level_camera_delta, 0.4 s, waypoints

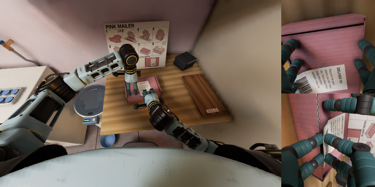R 38 459 284, -17 55 82, -11 -84 53, 0, tips 19 -11 129, 19 0 128, -19 0 128, -19 -12 129. L -50 465 345, 0 100 3, -5 -3 100, 92, tips 18 54 131, 19 -54 131, -19 -53 131, -19 54 131. Base. Head 0 58. Camera 1402, 0 85 53, 100 0 0

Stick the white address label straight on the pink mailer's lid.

R499494506507500502501t500511495i500485492m500487492r500513494 L499505500500500500501t500500501i500499500m500498500r500501500
